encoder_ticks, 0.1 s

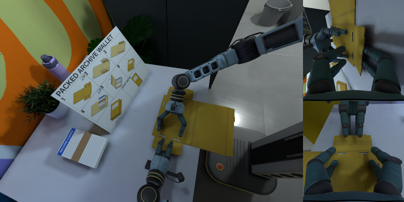R joints 40 12 -54 68 89 -53 22, 499 106 30, 1 85 -52, 100 -1 0, 80, tips 19 -48 131, 19 48 131, -19 48 131, -19 -48 131. L joints 34 44 -41 72 110 -75 -90, 498 184 33, -2 -82 -57, 0 57 -82, 37, tips 19 27 131, 19 -26 131, -19 -26 131, -19 27 131. Torso joints 645. Base. Camera 451 286 644, 25 -43 -87, -95 -29 -13
2498,2181,1434,2825,3065,1442,2302,80,19,-48,131,19,48,131,-19,48,131,-19,-48,131,2431,2548,1583,2866,3304,1196,1027,37,19,27,131,19,-26,131,-19,-26,131,-19,27,131,645,0,0,2048

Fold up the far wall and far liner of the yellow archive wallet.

2494,2172,1434,2800,3066,1445,2282,80,19,-48,131,19,48,131,-19,49,131,-19,-48,131,2435,2545,1582,2859,3303,1193,1026,36,19,26,131,19,-26,131,-19,-26,131,-19,26,131,645,0,0,2048
